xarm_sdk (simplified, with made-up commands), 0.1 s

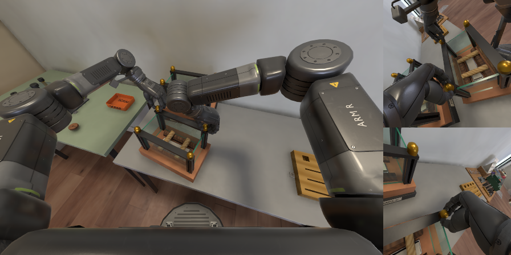R 418 -58 216, 0 0 -100, 29 -96 0, 15, tips 16 31 124, 20 65 126, 4 58 125, -13 55 122, -28 57 109. L 537 164 215, 0 -1 -100, 29 96 -1, 18, tips 14 -31 124, 21 -64 125, 4 -64 126, -13 -58 122, -27 -59 109. Base. Head 0 51. Camera 72 2 653, 62 0 -79, 0 -100 0
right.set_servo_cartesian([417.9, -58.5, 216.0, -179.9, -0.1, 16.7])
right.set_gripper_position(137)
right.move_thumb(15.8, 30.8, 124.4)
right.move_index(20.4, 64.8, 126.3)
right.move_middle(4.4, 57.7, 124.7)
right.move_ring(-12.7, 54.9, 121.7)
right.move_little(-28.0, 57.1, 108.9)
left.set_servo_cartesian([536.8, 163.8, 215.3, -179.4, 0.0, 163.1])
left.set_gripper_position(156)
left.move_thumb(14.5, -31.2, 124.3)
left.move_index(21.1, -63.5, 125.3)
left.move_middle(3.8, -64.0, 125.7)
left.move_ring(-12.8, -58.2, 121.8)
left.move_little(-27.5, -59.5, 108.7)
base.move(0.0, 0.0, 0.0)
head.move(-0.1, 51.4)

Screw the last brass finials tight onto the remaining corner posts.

right.set_servo_cartesian([416.8, -58.6, 216.3, -179.9, 0.1, 15.9])
right.set_gripper_position(3)
right.move_thumb(18.6, 45.8, 119.3)
right.move_index(20.2, 50.8, 122.0)
right.move_middle(4.0, 55.6, 123.5)
right.move_ring(-12.7, 54.8, 121.7)
left.set_servo_cartesian([535.7, 164.4, 216.2, -179.9, -0.1, 162.1])
left.set_gripper_position(26)
left.move_thumb(14.3, -47.3, 119.3)
left.move_index(20.5, -55.1, 123.0)
left.move_middle(4.3, -57.2, 123.5)
left.move_ring(-12.8, -58.3, 121.8)
left.move_little(-27.4, -60.1, 108.7)
base.move(-0.2, -0.2, 0.0)
head.move(0.0, 51.4)
